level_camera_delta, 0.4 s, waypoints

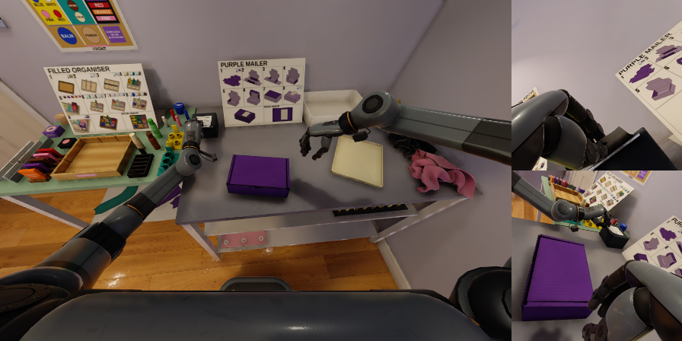R 187 430 399, -11 98 -14, -80 -1 59, 18, tips 17 30 123, 25 64 125, 6 64 124, -14 64 121. L -252 498 627, -9 50 86, 4 87 -50, 0, tips 16 -42 123, 24 -54 124, 6 -54 125, -13 -50 120. Base. Head 0 53. Camera 590, 0 80 61, 100 0 0

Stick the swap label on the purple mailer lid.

R500500500500500500501t500500500i500500500r500500500 L501470487500500500500t502486495i499507498m500506497r500501500 B500500500
